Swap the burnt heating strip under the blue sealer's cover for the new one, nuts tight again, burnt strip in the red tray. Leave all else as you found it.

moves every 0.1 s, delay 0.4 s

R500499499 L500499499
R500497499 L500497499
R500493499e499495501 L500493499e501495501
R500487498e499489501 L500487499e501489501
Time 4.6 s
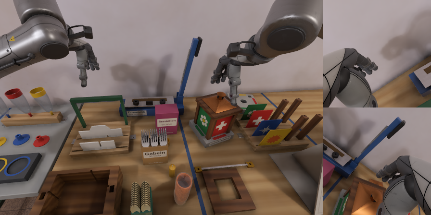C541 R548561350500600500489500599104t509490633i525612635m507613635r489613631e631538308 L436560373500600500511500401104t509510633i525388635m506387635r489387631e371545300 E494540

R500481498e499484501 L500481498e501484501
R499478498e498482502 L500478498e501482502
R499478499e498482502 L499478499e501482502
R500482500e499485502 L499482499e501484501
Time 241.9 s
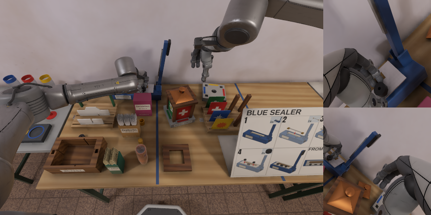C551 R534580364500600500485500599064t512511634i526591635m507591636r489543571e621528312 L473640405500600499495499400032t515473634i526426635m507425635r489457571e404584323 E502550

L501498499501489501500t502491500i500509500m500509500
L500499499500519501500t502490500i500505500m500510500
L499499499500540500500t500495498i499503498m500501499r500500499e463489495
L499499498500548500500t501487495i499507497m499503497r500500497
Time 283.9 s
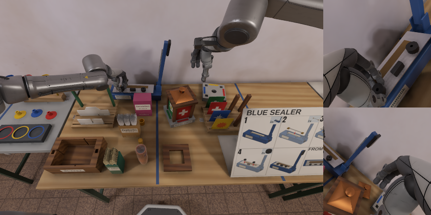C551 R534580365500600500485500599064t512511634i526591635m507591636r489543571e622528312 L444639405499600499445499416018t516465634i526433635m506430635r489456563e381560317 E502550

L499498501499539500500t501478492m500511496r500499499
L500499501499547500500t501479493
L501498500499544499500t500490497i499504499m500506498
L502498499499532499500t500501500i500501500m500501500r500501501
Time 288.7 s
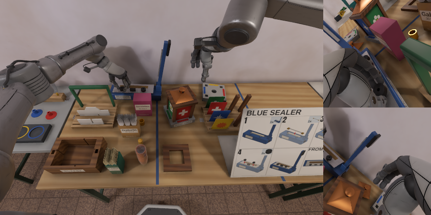C551 R534580364500600500485500599064t512511634i526591635m507591636r489543571e621528312 L444640406501600500401501516024t515470634i526430635m507429635r489455561e405567330 E502550

hold
L500499499500487501500
L499499499501465501500e457496480
L498498497501453500500t500499500
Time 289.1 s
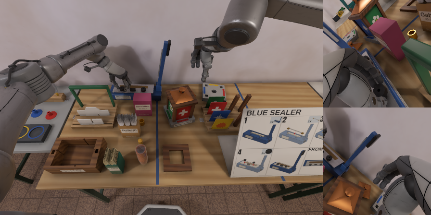C551 R534580364500600500485500599064t512511634i526591635m507591636r489543571e621528312 L444640406500600500401500516028t515471634i526428635m507427635r489455561e406567330 E502550

L499498496501454499500t500501500m500499500r500501504
L501498497501457499500i500499500r500501506
L502499498501460499500r500502507
L503499498501463499500r500501506
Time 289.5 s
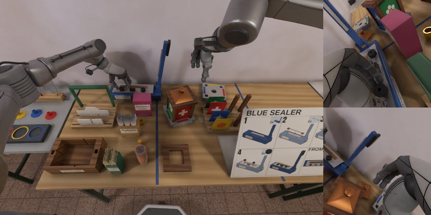C551 R534580364500600500485500599064t512511634i526591635m507591636r489543571e622528312 L443640406498600499403498475028t515471634i526427635m507427635r489455561e391564323 E502550

L503499498501462499500e492518489
L502499498502460499500
L501499498502455500500r500500501
L501499499501450500500
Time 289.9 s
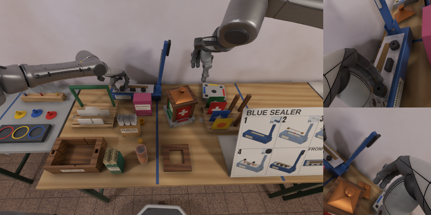C551 R534580364500600500485500599064t512511634i526591635m507591636r489543571e621528312 L443640405499600499434498425030t515472634i526426635m507426635r489457569e381560317 E502550

L502499500501446500500e526529510
L502499500501445501500
L501498500501446501500
L501499499500446501500e549517522
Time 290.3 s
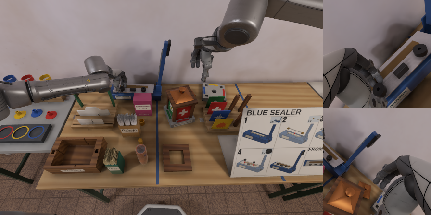C551 R534580365500600500485500599064t512511634i526591635m507591636r489543571e622528312 L444639405501600499493499400030t515472634i526426635m507426635r489457571e383573314 E502550

L501499499500445502500
L501498499500446502500t500501500
L501499498499456502500t500498501i500503500m500504500e551506517
L501499498499470501500t501494501i500507500m500507500
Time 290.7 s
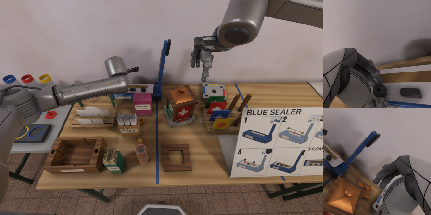C551 R534579364500600500485500599064t512511634i526591635m507591636r489543571e621528312 L444640405502600500567499425030t515472634i526426635m507426635r489457571e398582321 E502550

L500498499500499501500t501491500i500510500m500510500
L499498499500531501500t501492500i500505500m500501500
L499499498500549500500t500495498i499502499m500503498r500500499e454491486
L499499498500553500500t501486495i498504497m499506496r500500497
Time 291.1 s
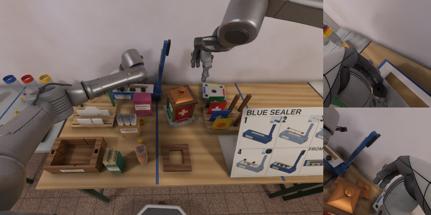C551 R534580364500600500485500599064t512511634i526591635m507591636r489543571e621528312 L444639405501600500598499479025t515470634i526429635m507429635r489457571e416585327 E502550

L499499498500554500500t502480492i498509496m499510495e452484481
L500499498500555499500t502481493r500500497
L499498499500555499500t501481494i499511498m500510497r500500497
L500498499500555498500t501481494i499511497r500500497e469476487
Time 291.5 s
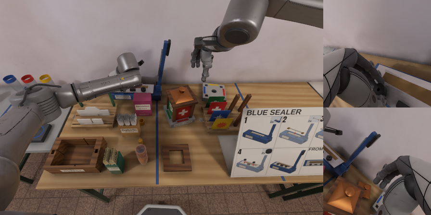C551 R534580364500600500485500599064t512511634i526591635m507591636r489543571e622528312 L444640405499600500570500429021t516467634i526431635m507431635r489457570e400582322 E502550

L500498499500554498500t501481494r500500497
L501499498500553498500t501481494m500510496r500499497e489462503
L500499499500548499500t501481494i498510497r500499497
L500498499500540499500t501481494
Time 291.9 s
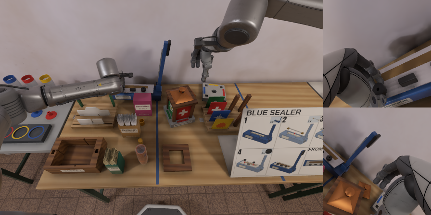C551 R534580364500600500485500599064t512511634i526591635m507591636r489543571e622528312 L444640405499600499496499400019t516466634i526431635m506431635r489457566e384573315 E502550

L500498500500535499500t501480494r500499498
L500498500500534500500t501480494e517512511
L501498499500536500500t501480494m500509497r500499499e521528510
L500499499499542500500t501480493m500508497r500498499
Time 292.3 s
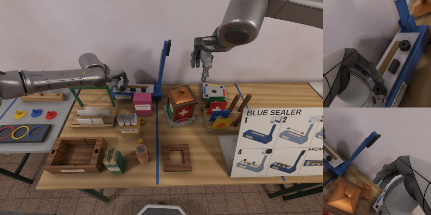C551 R534580364500600500485500599064t512511634i526591635m507591636r489543571e622528312 L444640405499600500433499426019t516467634i526431635m506432635r489456562e382558317 E502550

L500498499499548500500t500483494i499508497m500507497r500499499
L502498498499542500500t500493498i499504499m500503499
L502498498499528500500t500501500i500501500m500501500r500501501
L501498498499498501500i500499500m500499500
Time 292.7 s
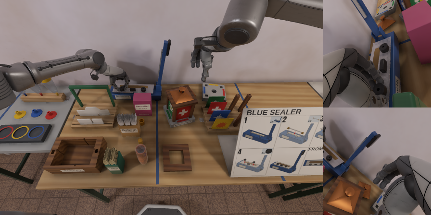C551 R534579364500600500485500599064t512511634i526591635m507591636r489543571e622528312 L444639406499600501404500471019t516467634i526431635m507432635r489454561e390564322 E502550

L499498498499467501500t500500499i500499500e465495482
L498499497500454501500t500499500i500498500m500498500
L499499496501454500500t500501500i500497500m500497500
L500499498501457500500t500503500i500496500m500496500
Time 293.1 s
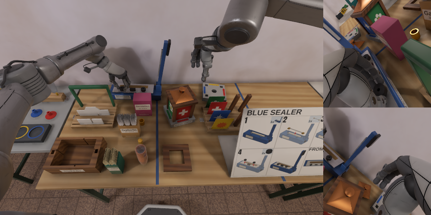C551 R534580364500600500485500599064t512511634i526591635m507591636r489543571e621527311 L444639406500600500400500507022t515470634i526431635m507432635r489454561e401567328 E502550

L501499498501461499500
L502499498501463499500i500499500r500501501e487505488
L502499498501462499500r500502505
L501499499501460500500r500501506
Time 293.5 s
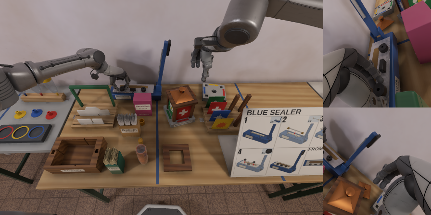C551 R534579364500600500485500599064t512511634i526591635m507591636r489543571e622528312 L444640406499600499417498444027t515471634i526427635m507428635r489454561e385561319 E502550

L501498499501455500500t500501501r500501506
L501498500502449500500r500500505
L502499501502445501500
L501499501501444501500r500500502e537525517
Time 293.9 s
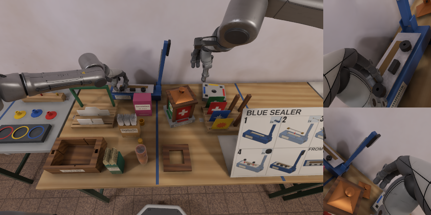C551 R534580364500600500485500599064t512511634i526591635m507591636r489543571e622528312 L444640405500600498459498409030t515472634i526426635m507426635r489456566e380566315 E502550

L501498500501445501500
L501498500501445502500
L500498500500445502500e556514523
L500498499500445502500t500498500m500501500
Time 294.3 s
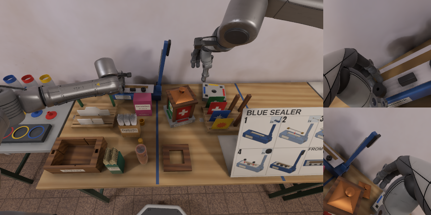C551 R534580365500600500485500599064t512511634i526591635m507591636r489543571e621528312 L444640405501600499534499406031t515473635i526426635m507426635r489456571e389579317 E502550

L500497499500456502500t501494500i500504500m500505500
L501498498500472502500t501491500i500508500m500508500
L499498499501502501500t501492500i500510500m500510500
L499499498501532501500t500498500i500499500m500500499e469494492
